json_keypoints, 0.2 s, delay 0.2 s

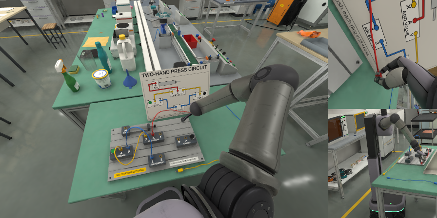R 440 -410 54, -13 -36 -92, 95 -31 -1, 1, tips 13 30 104, 13 51 105, 6 37 57, -9 34 51. Base. Camera 118 -36 669, 56 -27 -79, -44 -90 0
{"arm": {"points": [455.7, -367.3, 165.2, 430.6, -407.3, 54.4, 450.2, -413.7, 54.2], "thumb": [13.2, 30.4, 103.9], "index": [13.1, 50.6, 105.0], "middle": [5.7, 36.6, 56.9], "ring": [-8.5, 33.8, 50.7]}, "base": [0.0, 0.0, 0.000]}

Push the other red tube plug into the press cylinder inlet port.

{"arm": {"points": [483.1, -331.9, 218.6, 466.9, -336.9, 99.4, 486.3, -341.5, 98.6], "thumb": [16.0, 54.1, 92.7], "index": [18.1, 25.5, 93.0], "middle": [5.7, 36.6, 54.2], "ring": [-8.5, 34.3, 49.1]}, "base": [0.0, -0.1, 0.000]}
